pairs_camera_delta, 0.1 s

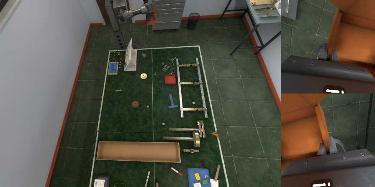R 161 -1193 1989, 31 34 89, 7 92 -37, 9. L 147 -1387 2067, 30 33 89, 7 93 -37, 9. Base. Camera 1584, -10 -37 -93

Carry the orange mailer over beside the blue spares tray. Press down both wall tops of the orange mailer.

R: position x=+1 y=+0 z=+1 rotation rx=-0.1 ry=-0.1 rz=+0.1 grip=-4 | L: position x=+1 y=+0 z=+0 rotation rx=-0.1 ry=+0.0 rz=+0.1 grip=-9 | base forward=+48 left=+0 turn_left=-0.4
